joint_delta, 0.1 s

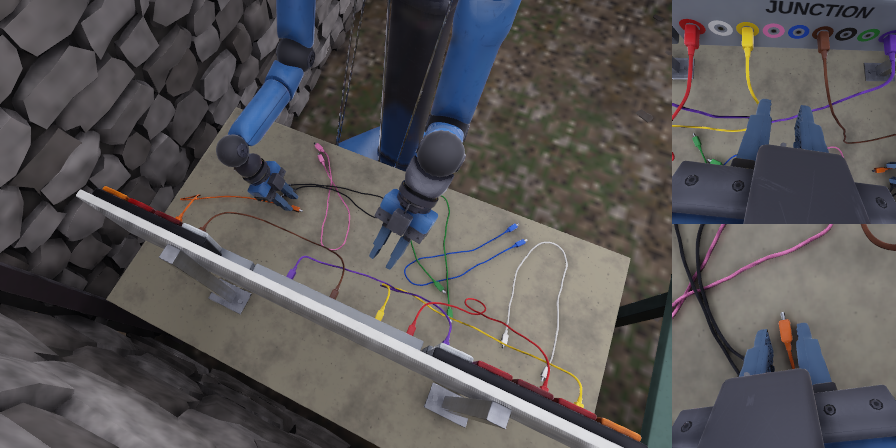R joints -11 11 87 30 -98 -89, 468 -28 47, -12 48 -87, 97 24 0, 26. L joints 16 8 135 11 -102 -10, 524 300 296, 67 0 -74, 0 -100 0, 26. Torso joints 683. Base. Camera 743 393 1042, -27 -26 -93, -59 81 -5

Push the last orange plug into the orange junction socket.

R496502470498525486500 B500500500
